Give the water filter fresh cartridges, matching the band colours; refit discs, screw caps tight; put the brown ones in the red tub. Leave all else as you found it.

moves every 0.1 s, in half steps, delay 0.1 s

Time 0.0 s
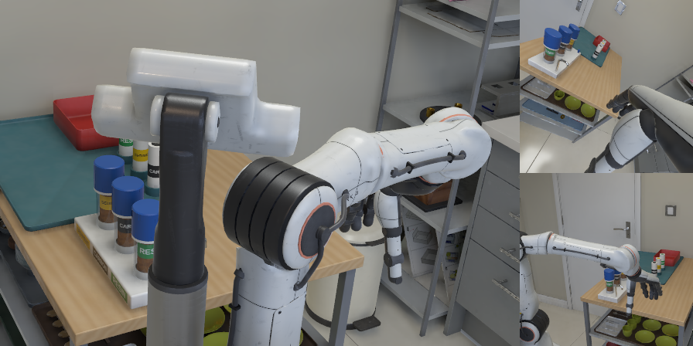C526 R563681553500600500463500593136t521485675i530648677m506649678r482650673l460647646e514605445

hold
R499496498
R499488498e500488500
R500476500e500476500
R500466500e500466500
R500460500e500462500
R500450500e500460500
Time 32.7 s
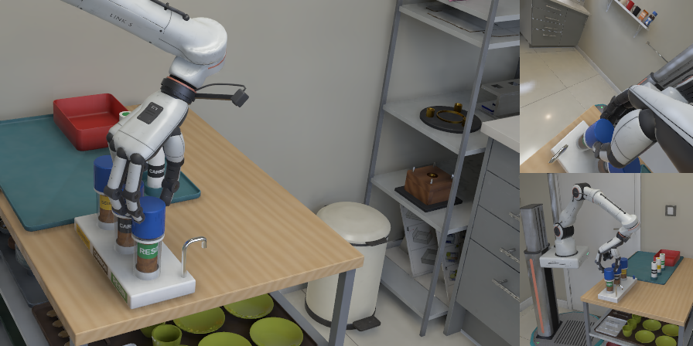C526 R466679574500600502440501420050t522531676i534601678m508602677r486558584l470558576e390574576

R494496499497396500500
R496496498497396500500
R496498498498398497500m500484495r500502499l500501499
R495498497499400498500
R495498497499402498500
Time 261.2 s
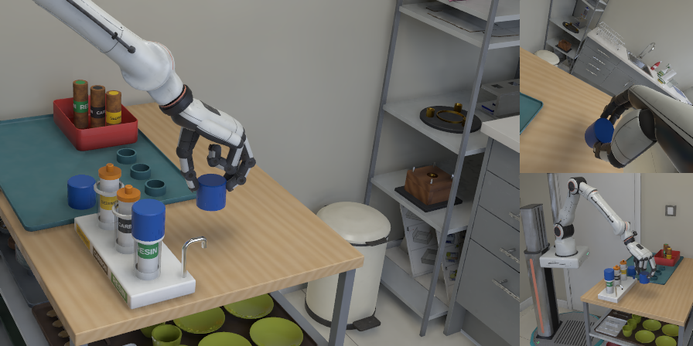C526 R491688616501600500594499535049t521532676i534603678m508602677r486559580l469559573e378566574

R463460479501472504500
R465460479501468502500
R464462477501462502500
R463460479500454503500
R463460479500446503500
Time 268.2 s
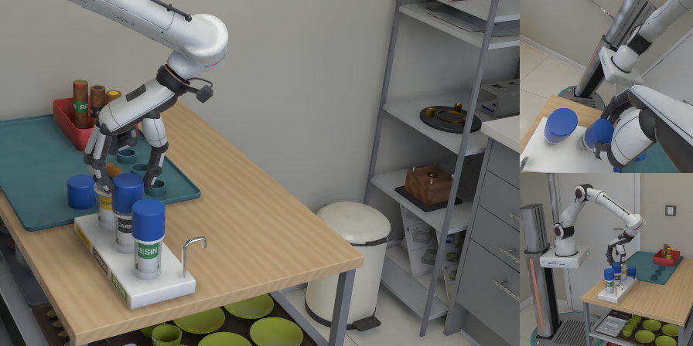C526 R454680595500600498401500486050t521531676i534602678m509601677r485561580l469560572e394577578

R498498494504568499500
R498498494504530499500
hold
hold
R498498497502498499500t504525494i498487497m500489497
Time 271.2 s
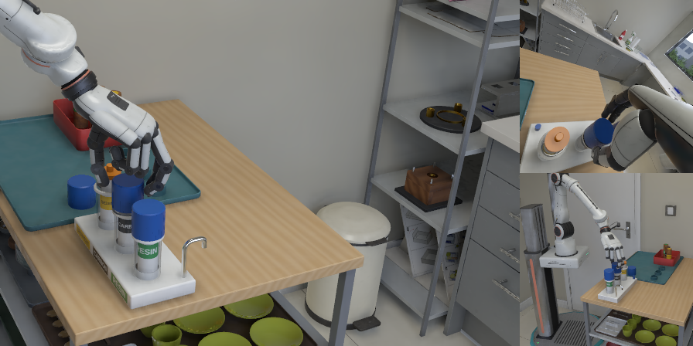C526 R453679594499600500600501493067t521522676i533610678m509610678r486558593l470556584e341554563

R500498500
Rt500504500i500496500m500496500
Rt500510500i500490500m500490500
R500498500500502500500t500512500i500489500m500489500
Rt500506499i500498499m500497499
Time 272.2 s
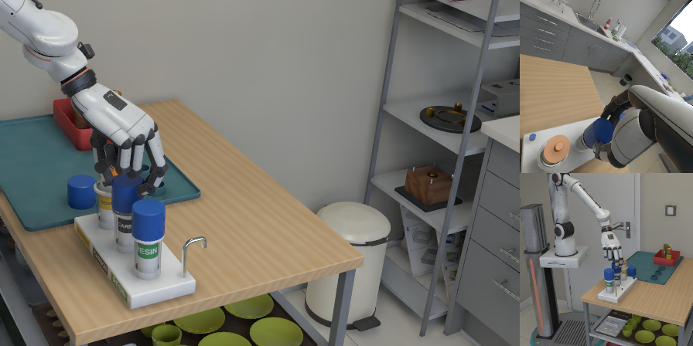C526 R453679594500600501595500468050t521531676i534603678m509602677r486557590l470556581e343554564

R504498502500596500500r500501496l501501497
R502498503498600501500t504536490r500501496l500501497
R504500502500600503500
R503500500500604503500i498483496m500486496r499501496l500501497
R503500500500604503500t506534491m501487496r499501496l500501497
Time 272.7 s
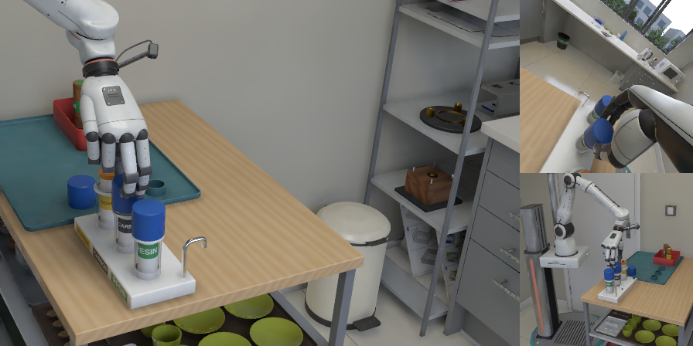C526 R453680594501600501534500406050t519530676i534602678m508600677r486558584l470558576e362559577

R504500499501604502500t506533491i498484496
R503500498501604502500t506531492m500488496r500502498l500501498
R505500496502604503500i498485496
R505500496504604502500t506530492r500502499
R503500495503604500500
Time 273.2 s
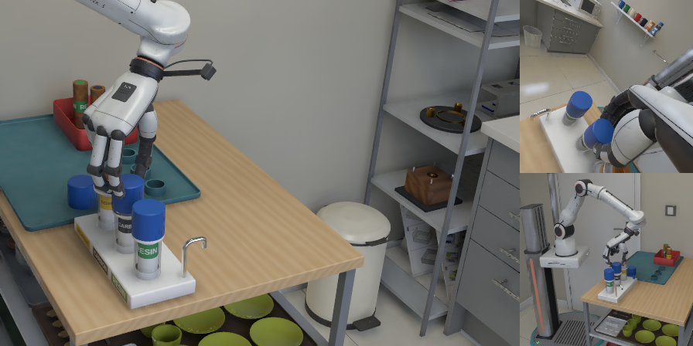C526 R454680595500600499438499422050t520530676i534602678m508601677r486560580l469559572e385572584

R503500495503606500500t507532492i498483497m500487496
R502500493504604499500t507535490i498482496m500486495
R501500492504598499500t507535490m500485495
R501500492504592499500
R499498493504562499500m500486496
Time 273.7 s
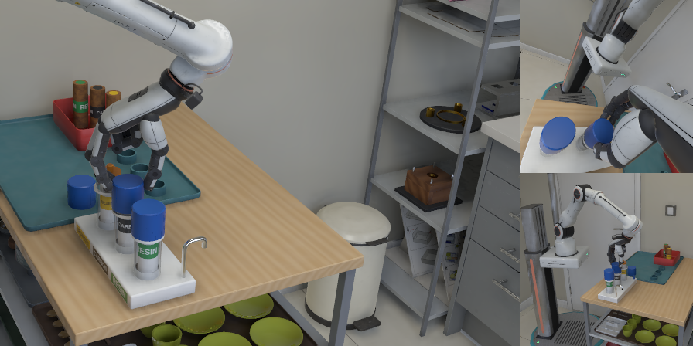C526 R454680595500600498400500508050t520531676i534602678m508601677r486561579l469559572e394577575

R498498494503524498500
hold
hold
Rt505529493i498485497m500488497
R498500494502498499500t502512498i499493499m500495499
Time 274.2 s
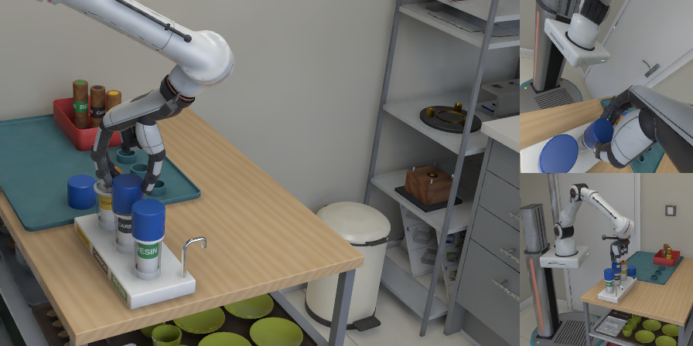C526 R454680595499600499407500535050t520531676i534602678m508601677r486561579l469559572e393575571

Rt500499500i500501500m500501500
R498500494499492498500t500499500
R499500496499462498500t500499500i500502500m500502500
R499498498500428500500t501499500i500502500m500501500
R499498498500408500500t501496500i500504500m500503500r500500501l500500501
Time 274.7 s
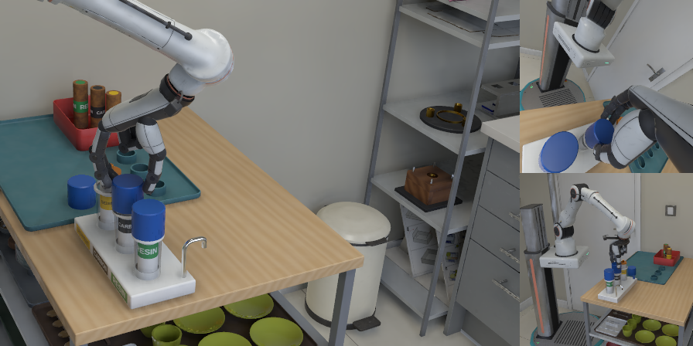C526 R454680594500600500403500523054t520528676i533605678m507604678r486561579l469559572e394576573

R497498500499398498500t501492500i500506500m501507500r500496504l500499502
R498498501497396500500t501494500i500504500m502508500r500497509l501497508
R497498502496396501500t501498500m501504500r500498506l501498505
R497498500497396500500r500499504l501498508
R496496498497396500500t500501500m500498500r500500503l501499506
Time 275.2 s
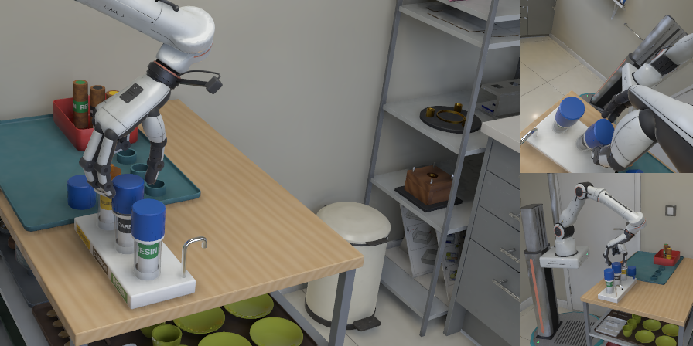C526 R454680594500600501424501435068t521522677i533610678m509612678r486557587l469557578e388574583

R496496498496394498500
R497498500497396500500m500499500r500500503
R497498500497396500500r500500503
R497496500499396498500r500500503
R496496498499398498500
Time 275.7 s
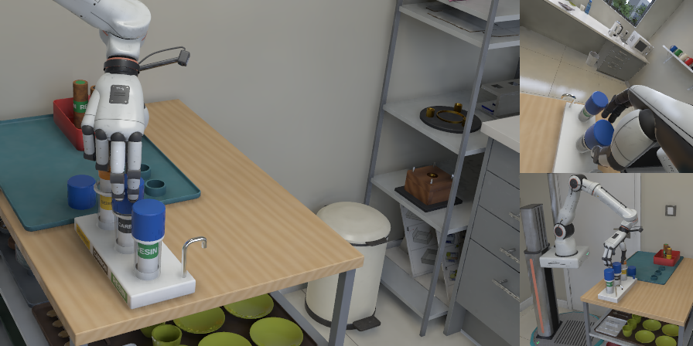C526 R454680594500600500514500401066t521523677i533610678m509610678r486557591l470556584e368562580

R496498498499396498500
R496500498499400498500
R496500498500404497500
R496498498502420499500
R495498497502432499500
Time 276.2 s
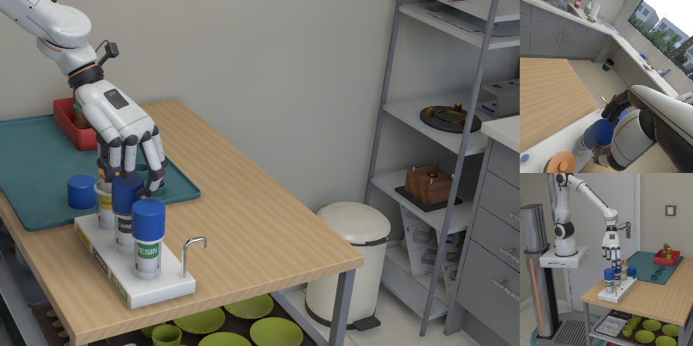C526 R454680594499600499589500455066t521523677i533610678m509610678r486557593l470556584e347555567

R498498497502450499500
R500498497502476499500
hold
hold
Rt500502500i500498500m500498500
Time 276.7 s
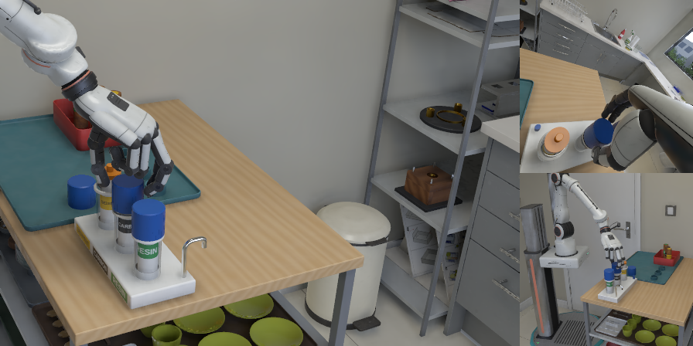C526 R454680594499600500600501491066t521523676i533610678m509610678r486557593l470556584e342554563

R499498498500502497500t500508500i500492500m500492500
Rt500512500i500488500m500488500
R498500501500506500500t500504500i500498500m500498500
R498500501501530502500t501514498i499494499m500495498r500500497l500500498
R498500501501556502500t503528493i499488497m500490496r500500496l501500496
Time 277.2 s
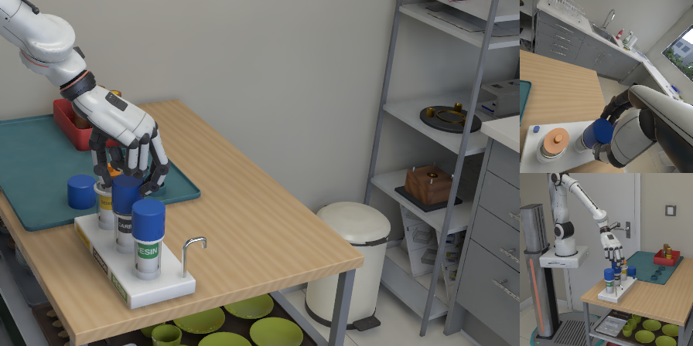C526 R454680594500600500599500488053t521529677i534604679m509602678r486557593l470556584e341554563

R501500502500576500500t504535491i498483496m500485495r500500496
R504498502499590498500t504533491i498483496r500500496l501501496
R504498502500598500500t504536490i498481496m499483495r500500496l501501496
R504498502498600501500t505536490m499484495r499501496
R504498502498602501500r499501496l500501497
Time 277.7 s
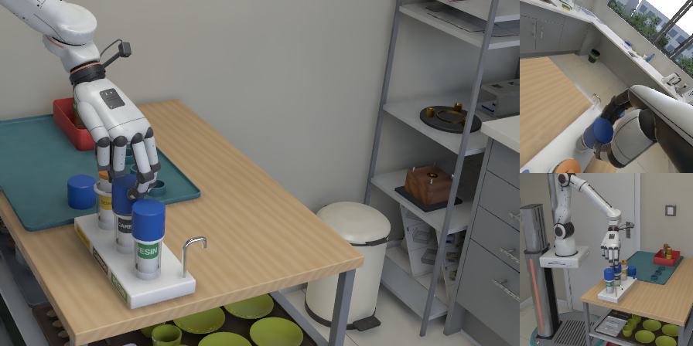C526 R453680594501600501565500424050t520531676i534603678m509601677r486557587l470556579e354556572

R506498501500602503500r499501496l500501497
R504498499501602502500
R504500499501602502500t507535491i498483497m500486496r500501497l500501497
R504500499501604502500t507533491i498484496m500487496r500502498
R505500496501604502500l500501498
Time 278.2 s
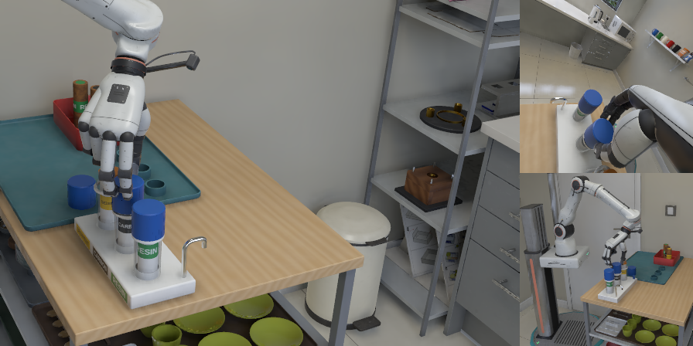C526 R453680594501600500472500404049t519531677i534602678m508601677r486558582l469558574e377567584

R505500496501602502500t507531492i498485496m500487496r500502499l500501499
R503500495503604500500m500488496r499502499
R502500493503602500500
R502500493503602500500
R501500492504598499500t507532491i498483496m500487496
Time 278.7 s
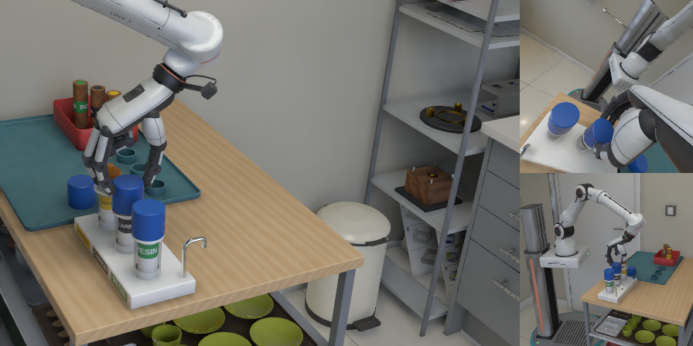C526 R454680595500600498404500471050t520531677i534603678m508601677r485561580l469559572e393577580

R501498492504590499500t507533491m500486496
R499498493504560499500t507535490i498482496
hold
R498498494502504499500
hold
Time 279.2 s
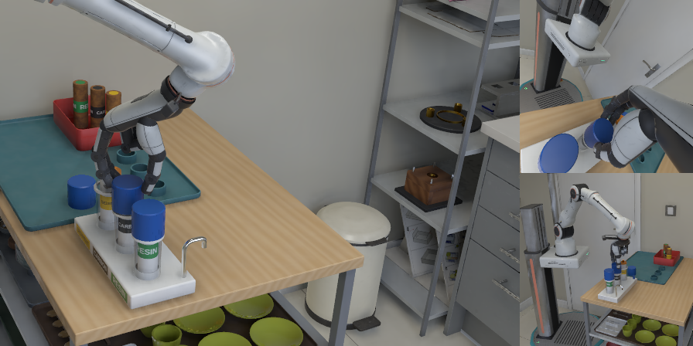C526 R455680595499600499406499535050t520531676i533603678m508601677r485561580l469560572e394576572

hold
Rt506529493i498484497m500487496
R498498494502498499500t503512498i499493499m500495499
Rt500499500i500501500m500501500
R498498494499492498500t500499500
